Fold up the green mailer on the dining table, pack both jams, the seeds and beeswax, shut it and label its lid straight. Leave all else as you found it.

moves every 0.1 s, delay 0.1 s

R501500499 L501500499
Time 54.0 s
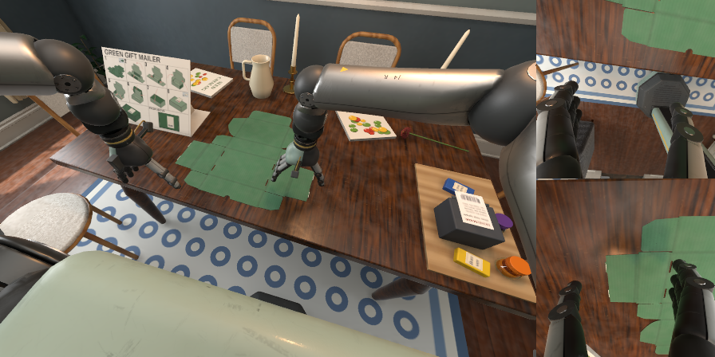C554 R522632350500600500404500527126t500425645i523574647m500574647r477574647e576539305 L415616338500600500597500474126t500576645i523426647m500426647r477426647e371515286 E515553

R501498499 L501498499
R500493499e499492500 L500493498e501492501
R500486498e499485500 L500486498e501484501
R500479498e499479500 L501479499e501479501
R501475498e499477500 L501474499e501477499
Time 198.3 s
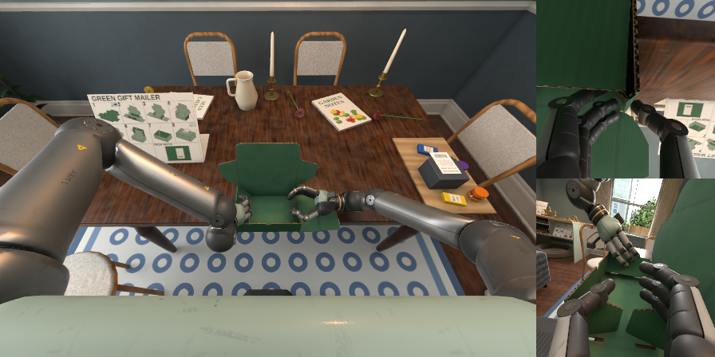C556 R520665337400500495496474596034t500476644i523528646m500527646r477528646e610606282 L466668341500565576400500500017t500516644i523467647m500482647r477484646e414572320 E500555

Lt500498499i500503499m500504499r500501499
Lt500496499i500504499m500505499r500503499
Lt500495498
Lt500496499i500504500
Li500504500m500505499
Lt500498500
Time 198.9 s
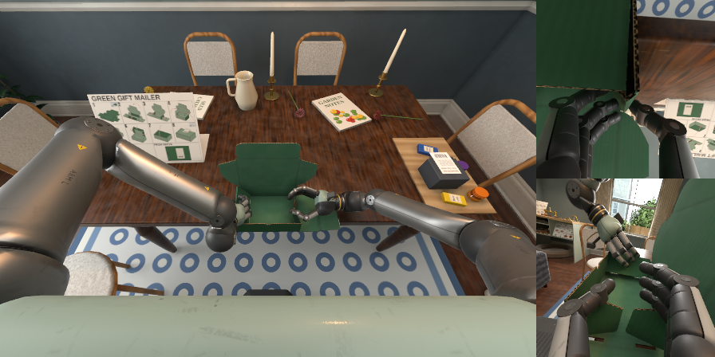C556 R520665337400500495496474596034t500476644i523528646m500527646r477528646e610606282 L466668341500565576400500500013t500513643i523469646m500482647r477487645e414572320 E500555

Lr500501500
Lt500497499m500506498
Li500504499r500502500
Lt500495498i500505499m500507498
Lt500494498m500508498r500503499
Lt500494498
Lt500494498i500505500
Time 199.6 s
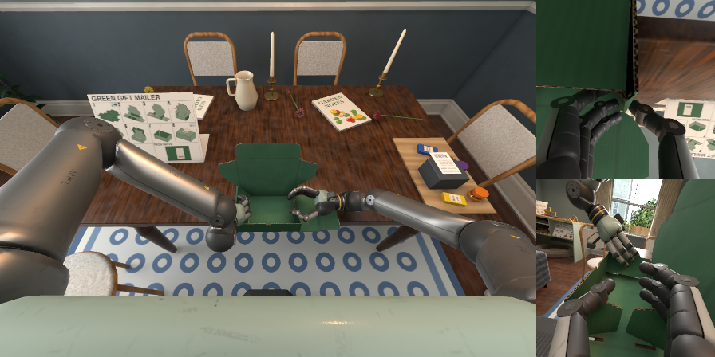C556 R520665337400500495496474597034t500476644i523528646m500527646r477528646e610606282 L466668341500565576400500500011t500512643i523471646m500483647r477489645e414572320 E500555

Lt500495499i500503500
L500500499t500497500i500502500r500500501
hold
Lt500496499i500502500
Lt500495498i500503499r500501500
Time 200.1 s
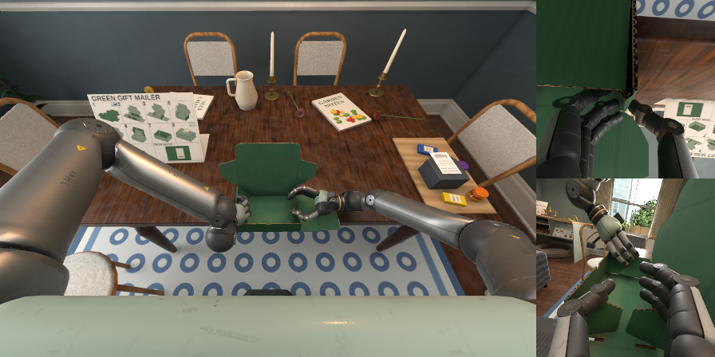C556 R520665337400500495496474597034t500476644i523528646m500527646r477528646e610606282 L466668341500565576400500500010t500512644i523472646m500484647r477490645e413573320 E500555

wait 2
Lt500493497m500509497r500502499
Lt500492497i500503500
Lr500502499
Li500503500m500509497
Lt500496499i500501500m500508498r500499501
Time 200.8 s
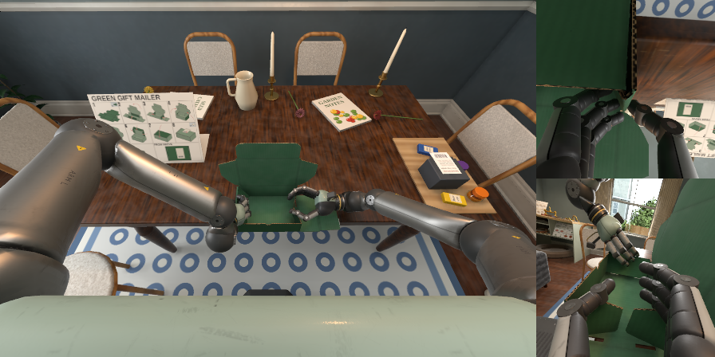C556 R520665337400500495496474597034t500476644i523528646m500527646r477528646e610606282 L466668341500565576400500500009t500511644i523474646m500484647r477492645e413573320 E500555

hold
hold
Lt500494498i500502500r500501500
L499501500
hold
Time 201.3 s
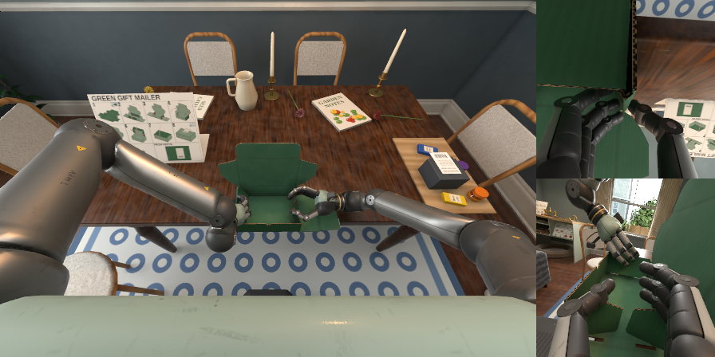C556 R520665337400500495496474596034t500476644i523528646m500527646r477528646e610606282 L466668341500565576400500500009t500511644i523474647m500485647r477491645e413573320 E500555

Lm500509497
hold
L499500501
L499500501501500500500
hold
Lt500493497i500503499m500511496r500501499
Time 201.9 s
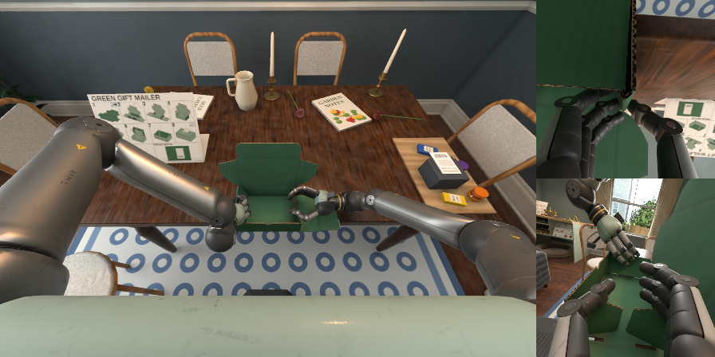C556 R520665337400500495496474596034t500476644i523528646m500527646r477528646e610606282 L466668341500565576400500500008t500511644i523474647m500484648r477492645e414572320 E500555

Lt500492496r500502499
Li500504499
L499501500t500492496m500512496
L499503500t500494497i500502499m500511496
L499505500t500496499i500501500r500499501
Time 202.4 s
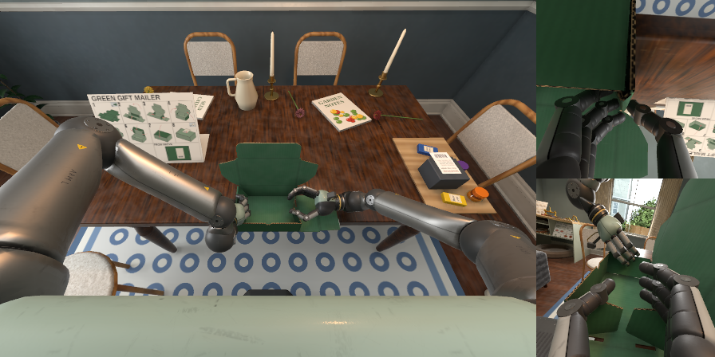C556 R520665337400500495496474596034t500476644i523528646m500527646r477528646e610606282 L466668341500564577400500500007t500510643i523475646m500484647r477494644e414572320 E500555

L499505500
L499506500t500495499i500502500m500510497
L498506500t500494498i500503500r500501500
Lt500493497i500503499m500510497r500502499
Lr500504498
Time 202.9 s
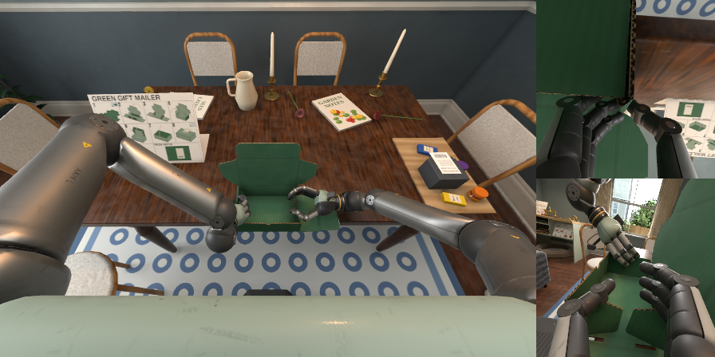C556 R520665337400500496496474596034t500476644i523528646m500527646r477528646e610606282 L466669341500564577400500500006t500509644i523478646m500485647r477492646e416571321 E500555

hold
hold
hold
L499505499500501501500t500492497i500501500m500511497r500505498
L499505499500502502500t500490496i500502500m500512496r500506498
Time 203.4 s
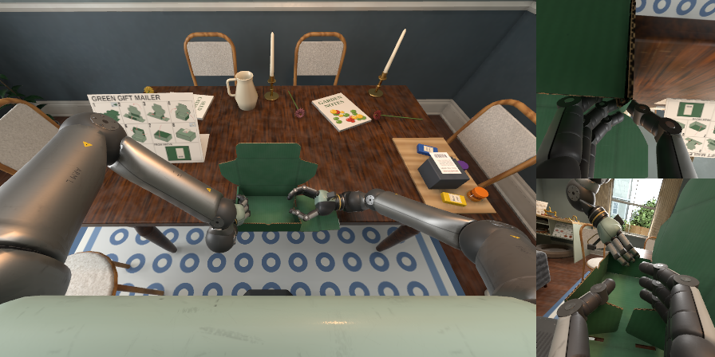C556 R520665337400500495496474596034t500476644i523528646m500527646r477528646e610606282 L466669341501564577400500501006t500509643i523479645m500485647r477492646e416571321 E500555

L499505499499502503500t500490495m500512496r500506497
L498505499499501503500t500490495i500503499m500512496r500507497
L498505499499501502500m500512496
L499505499499502502500
L499505499499502503500
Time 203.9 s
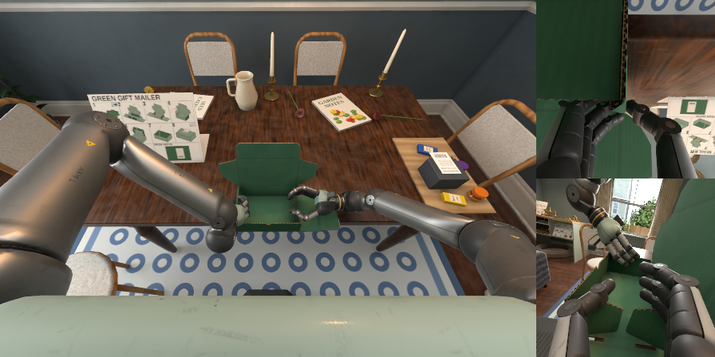C556 R520665337400500496496474596034t500476644i523528646m500527646r477528646e610606282 L466669342501564577400496505004t500508643i523482645m500486647r477492645e418570322 E500555

L499505499499501503500
L499506499499501502500
L499506499499502502500
L499506499499502503500
L499506499499501503500e505503501
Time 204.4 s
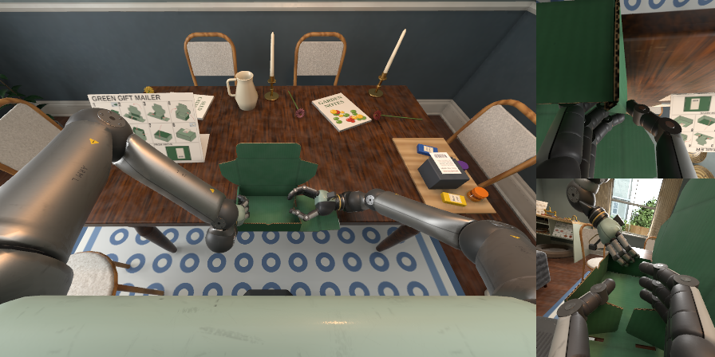C555 R520665337400500496496474596034t500476644i523528646m500527646r477528646e610606282 L466669342501564577401492508004t500508643i523482645m500487647r477493645e420569322 E500555

L499506499499501503500e506502502
L499506499499502503500e505499501
hold
hold
hold
L499508499
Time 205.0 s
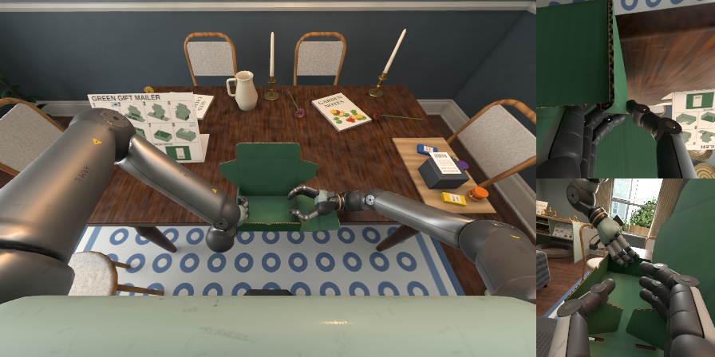C555 R520665337400500496496474596034t500476644i523528646m500527646r477528646e610606282 L466669342501564577401488511003t500508643i523481645m500487647r477494645e421569323 E500555

L498509499
L498510498t500490496i500501500m500510497r500504499
L498511498
L498512498
L498512498
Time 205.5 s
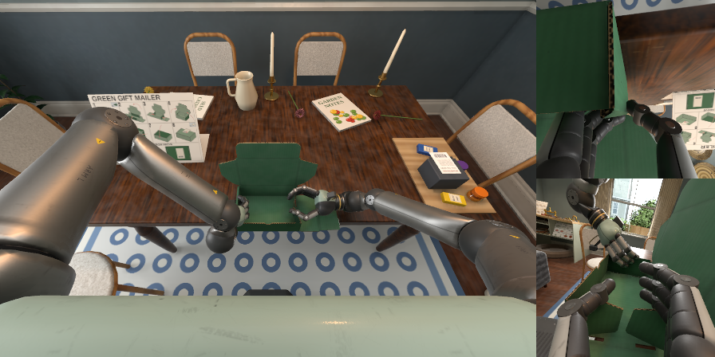C555 R520665337400500496496474596034t500476644i523528646m500527646r477528646e609606282 L466670342501563578401488511004t500508643i523481645m500487647r477494645e422569323 E500555

L498512498
hold
hold
hold
L497508498498499499500
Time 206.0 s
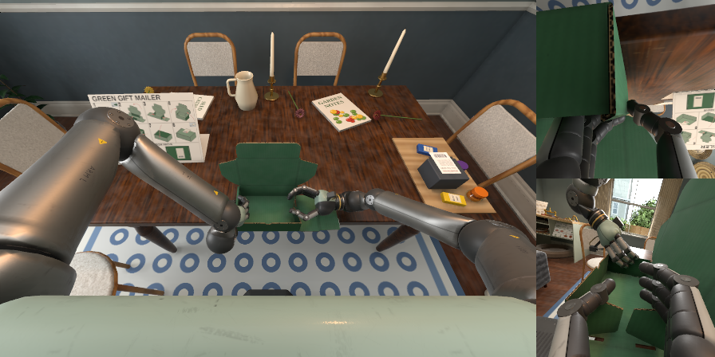C555 R520665337400500496496474596034t500476644i523528646m500527646r477528646e609606283 L466670342501563578401488511004t500509643i523481645m500487647r477493645e423569323 E500555

L497506499498498498500t500493497i500499501m500508498r500502500
L498503499498497498500t500495498i500498501m500507498r500501500
L498501499498497498500t500496499i500497501
L498500499499497497500t500497499m500507498
L498499499499496496500t500497499i500498500r500501499
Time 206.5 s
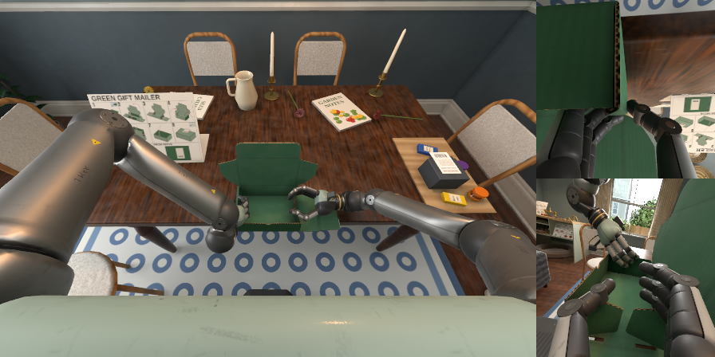C556 R520665337400500495496474597034t500476644i523528646m500527646r477528646e610606282 L466670341501564577401492507005t500509644i523479646m500486647r477492646e420570322 E500555

L499499499499496496500m500507498
L499498499500496496500t500498499i500499500
L498498500500496495500i500499500r500502500
L499498500500496495500r500502500
L499497500500496496500t500498499m500508497
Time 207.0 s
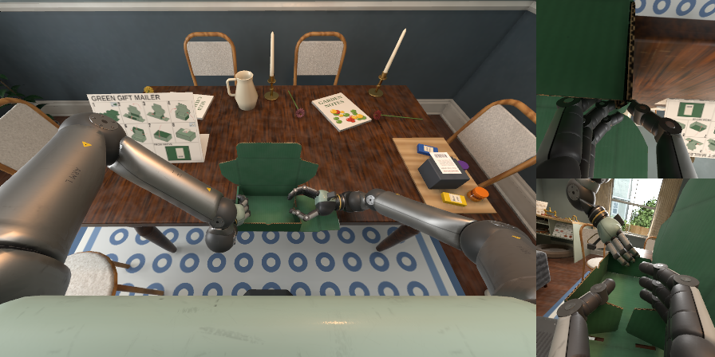C556 R520665337400500496496474596034t500476644i523528646m500527646r477528646e610606282 L466668341501564577400501500008t500510644i523478646m500484648r477491646e416571321 E500555

L498498499500496496500r500501500
L498499500
hold
hold
hold
hold
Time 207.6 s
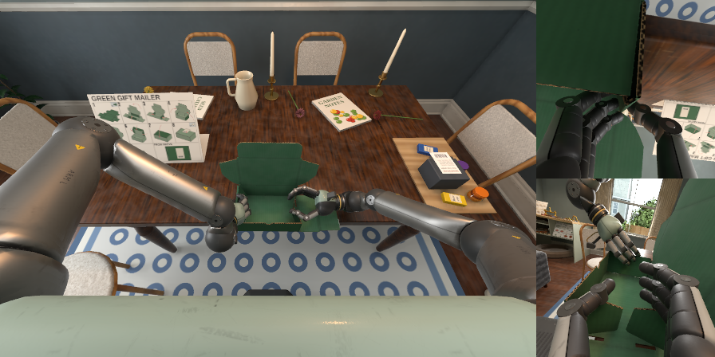C556 R520665337400500495496474597034t500476644i523528646m500527646r477528646e610605282 L466668341500564577400505496009t500510644i523477646m500484648r477491646e413572320 E500555

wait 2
L498501500500498498500
L498501500500497496500
L498501500500497496500
L499501500500496496500
L499501499500496496500
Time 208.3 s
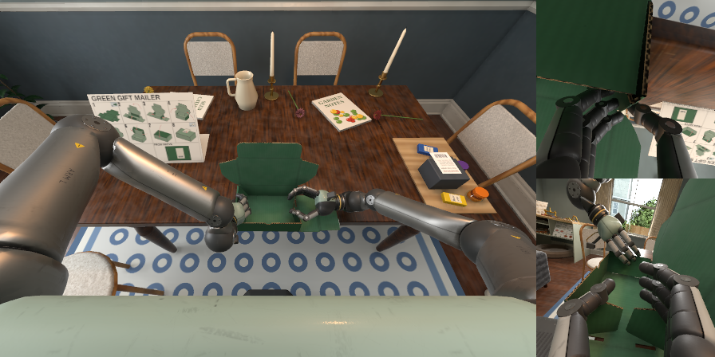C556 R520665337400500495496474597034t500476644i523528646m500527646r477528646e610606282 L466668341501564577401510493009t500511644i523477646m500484648r477491646e413571320 E500555

L498502499500497496500
L499504499500498497500
L499506500
L499507500t500498499i500499500
L498510499t500497499
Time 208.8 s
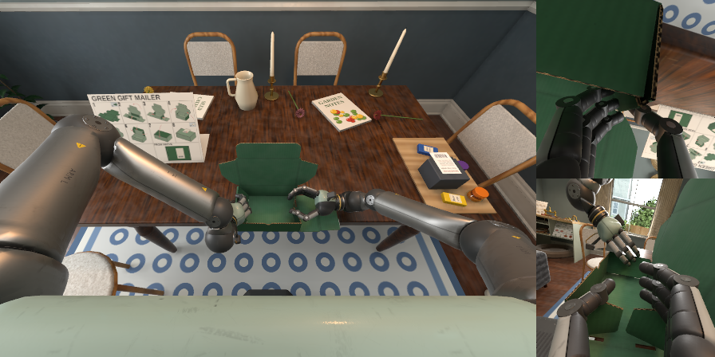C556 R520665337400500496496474596034t500476644i523528646m500527646r477528646e610606282 L466669341501564577402515489009t500511644i523477646m500484648r477492646e413571320 E500555

L498512499
L498514499
Lm500507498
hold
hold
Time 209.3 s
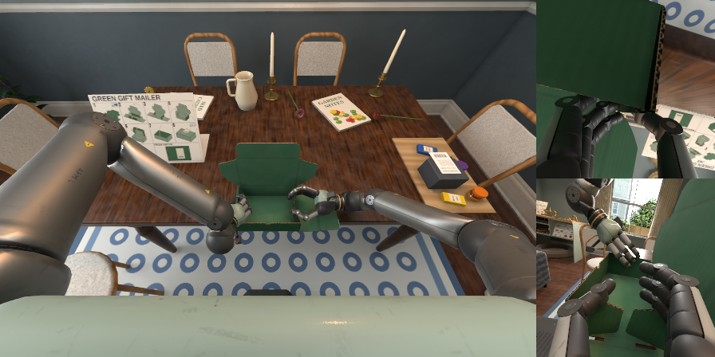C555 R520665337400500496496474596033t500476644i523528646m500527646r477528646e609606283 L466670342501562578402516489008t500511644i523476646m500485648r477490645e416570322 E500555

L497513499
L497514499
L497515498
L497516498
L497517498
hold
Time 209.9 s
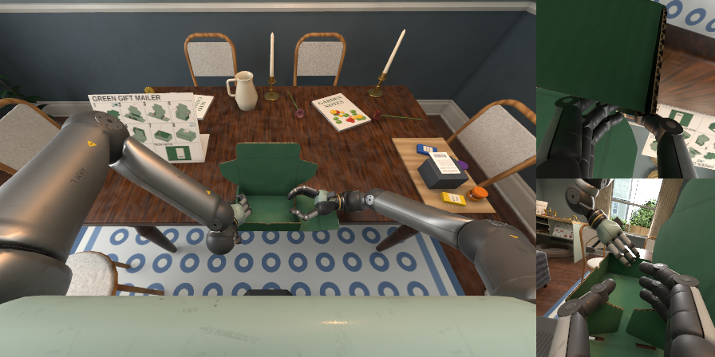C555 R520665338400500496496474596033t500476644i523528646m500527646r477528646e609606283 L466670343501561579402516489008t500511644i523476646m500485647r477490645e418570323 E500555

L497518498
hold
hold
L496515498
L496513498
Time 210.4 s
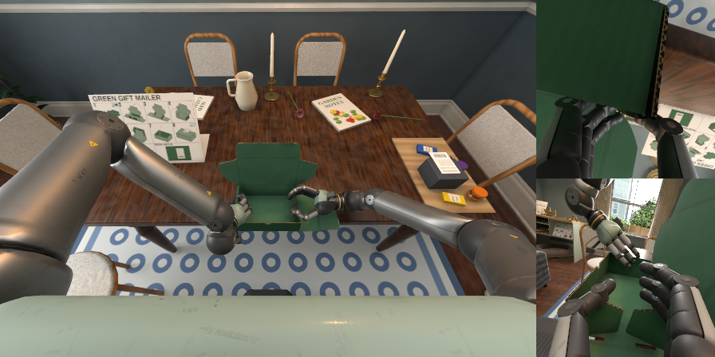C555 R520665338400500496496474596033t500477644i523528646m500527646r477528646e609606283 L466670343501560580402516489008t500512644i523476646m500486647r477490644e418570323 E500555

L497511498
L497509498
L497507498
L497505499e498500498
Le499499499
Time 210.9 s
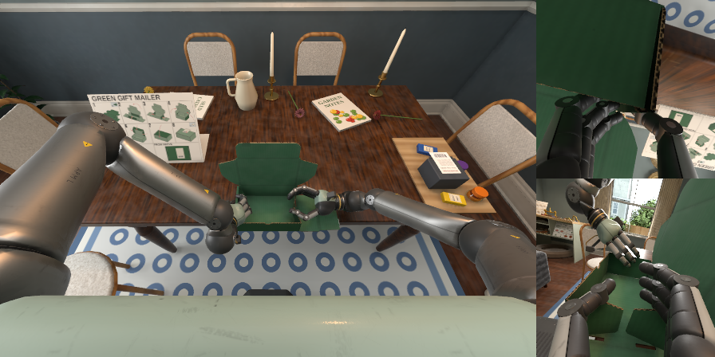C555 R520665337400500495496474596033t500476644i523528646m500527646r477528646e610606282 L466669342501562578402516489009t500512645i523476646m500485648r477490645e416570321 E500555

R501508497499500500500 L498505499
R500508497497500501500
R500508497497501501500
R500508498497501500500
R501508498497500500500
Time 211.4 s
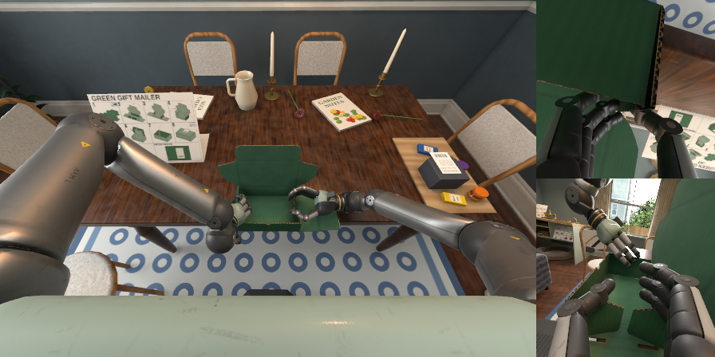C556 R520665337400499496496477597034t500476644i523528646m500527646r477527646e610606282 L466669341501563578402515489009t500512645i523476646m500485648r477490646e415570321 E500555

R501508498497500500500
hold
hold
L497507499
L497509499
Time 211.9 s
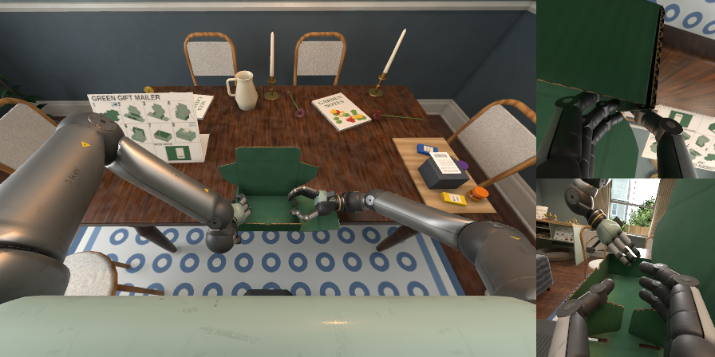C555 R520665337400500496496478598035t500475644i523528646m500527646r477527646e610606282 L466669342501563578402515489009t500512645i523476646m500485648r477490646e415570321 E500555

L497510499
L497511499
L497512499
L497513499
hold
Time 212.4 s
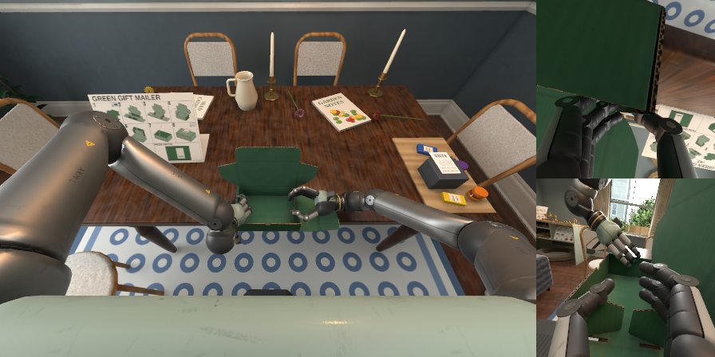C555 R520665337400500496496478598035t500475644i523528646m500527646r477527646e609606283 L466670342501562579402516489008t500511645i523476646m500485648r477490645e417570322 E500555

hold
L497511499t500493497i500502500m500508497r500504500
L497509499t500488494i500505499m500511496r500507499
L497508499t500485493i500507498m500513495r500508498
L497506499497500501500
L497506499497501502500i500503499
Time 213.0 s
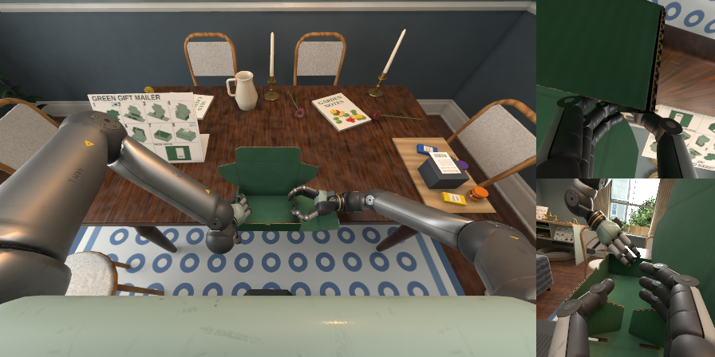C555 R520665337400500496496478598035t500475644i523528646m500527646r477527646e609606282 L466670342501562578402516489007t500510644i523480645m500486648r477490645e417570322 E500555

L497506499497502504500
L497506499498502504500t500487494
L497506498498502504500
L497506498498502504500e504500502
L497506498498502504500e505498503
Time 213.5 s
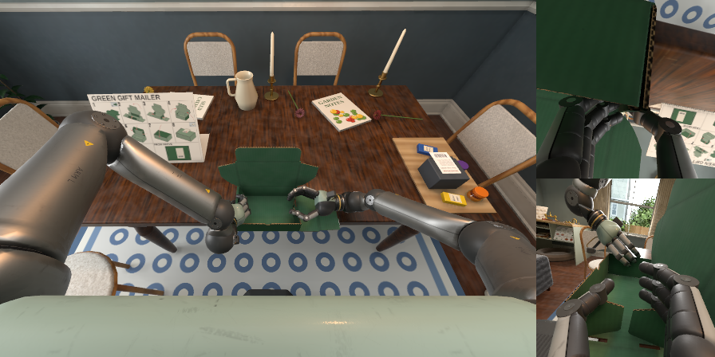C555 R520665337400500496496478598035t500474644i523528646m500527646r477527646e609606282 L466669342501563578401510493006t500509644i523482644m500485648r477491645e416570322 E500555

L497506498498502504500e503498502
L496506498498502504500e501500502
L496506498498503504500e501498500
L496506498498503504500e501497500
L496506498498503504500i500503500m500514495r500506499e502498500
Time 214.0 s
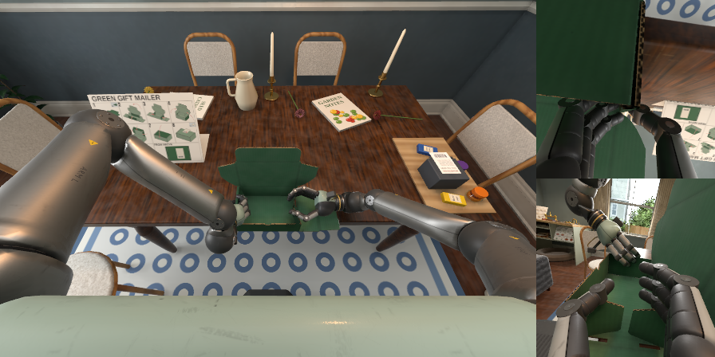C555 R520665337400500496496478598035t500474644i523528646m500527646r477527646e609606282 L466669342501563578400505498006t500509644i523481645m500485648r477491645e419569322 E500555

L496506498498502505500e502501501
L496506498498502505500e502501501
L496506498498503504500i500505498e503497500
L496506498498503504500e501498500
L496506498498502504500e502500500
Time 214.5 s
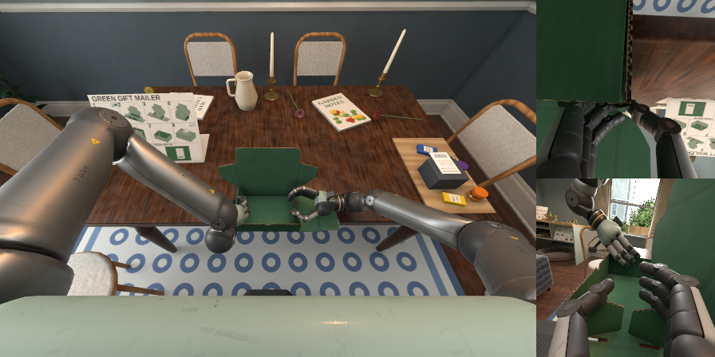C555 R520665337400499496496478598035t500474644i523528646m500527646r477526646e609606282 L466669342501563578400499503006t500509644i523479645m500484648r477493645e420568323 E500555

Li500507498r500503499e502500500
L496506498499501503500
hold
hold
L496506498498500501500
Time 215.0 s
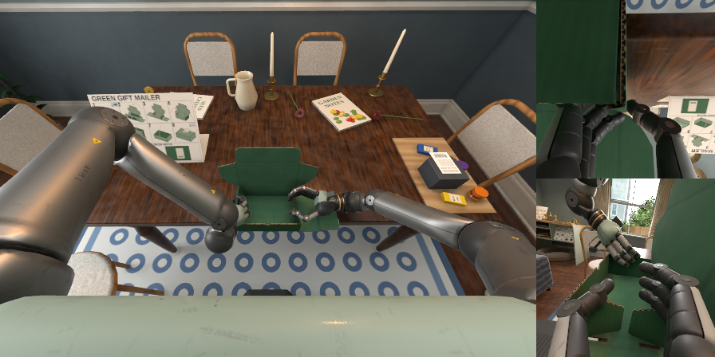C555 R520665337400500496496478598035t500474644i523528646m500527646r477526646e609606282 L466669342501563578400495505006t500509644i523479645m500484648r477493645e421569323 E500555

hold
hold
L496505498498501503500t500486493i500509498m500517494r500504499
L496504498499502504500t500481489i500512496m500519492r500506497
L496504498499502504500i500513496m500520492r500507497
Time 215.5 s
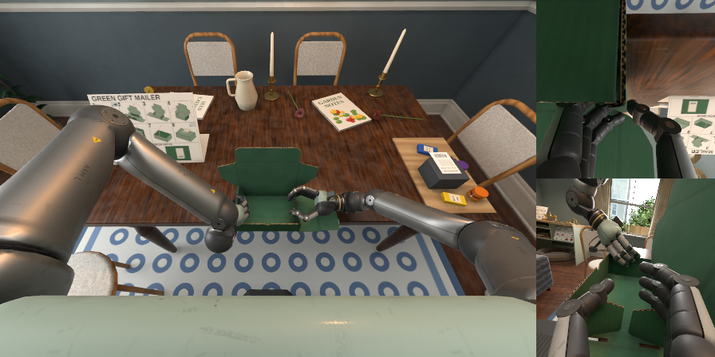C555 R520665337400500496496478598035t500474644i523528646m500527646r477526646e609606282 L466669342501563577400495505006t500509644i523478645m500484648r477493645e421568323 E500555

L497503498499502504500t500481489
L497502498499502504500
L497502498499502504500r500506498
L497502498499503504500
L497502498499503504500
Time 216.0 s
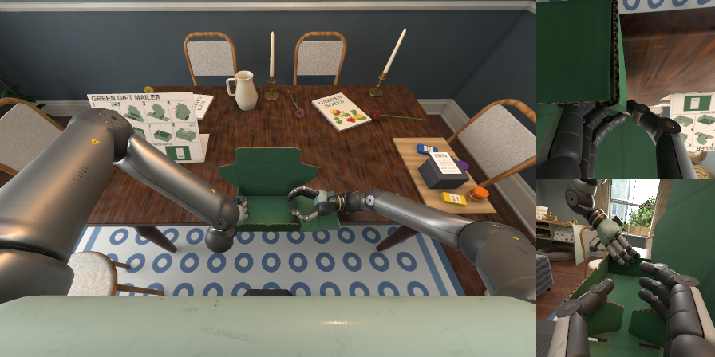C556 R520665336400500496496479598035t500474644i523528646m500527646r477526646e610606281 L466669342501564577401491508005t500508644i523479645m500485648r477494645e420570322 E500555

L498502498499503505500
L498502499500503505500
L498502499500503505500
L498502499499504505500
L498502499499504504500i500513495r500503498
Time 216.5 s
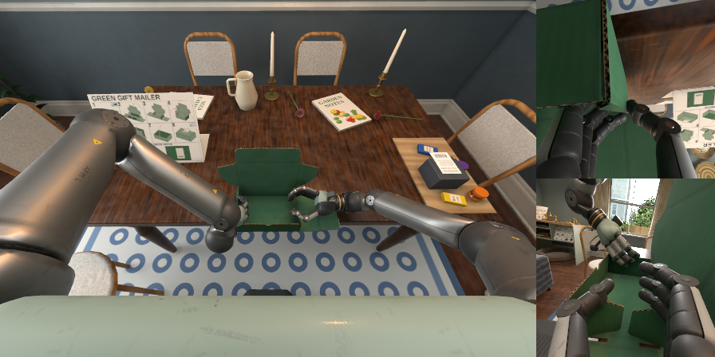C556 R520665336400500496496479598035t500474644i523528646m500527646r477526646e610606281 L466669341500564577402485513005t500508643i523479645m500486648r477496644e421570322 E500555

L498503498500503504500
hold
L498502498499501502500
hold
hold
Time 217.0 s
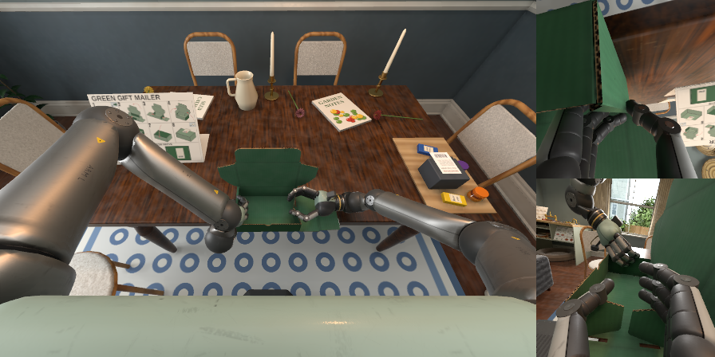C556 R520665336400500496496479598035t500474644i523528646m500527646r477526646e610606281 L466669341501564577403481516004t500508643i523479645m500486648r477496644e423569323 E500555

Lt500482490i500513496r500502500
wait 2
L498504499
L498506499
L498508499
L498510499
